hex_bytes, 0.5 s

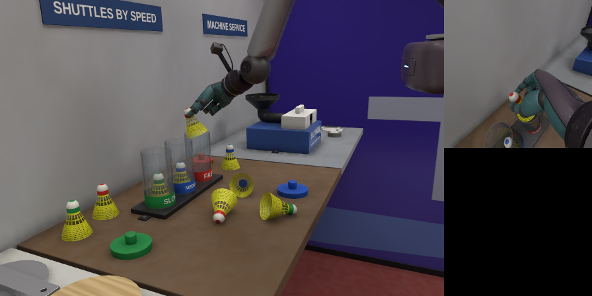R -95 158 1027, -77 64 -5, -8 -1 100, 12, tips 15 27 124, 15 65 126, 7 44 69, -10 41 61, -22 41 55. Base. Camera 1172, -1 25 97, 100 4 0

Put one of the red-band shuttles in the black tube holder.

66F7FE8478026A07FAFFF800800800800800800800800800800800800800800800800800800
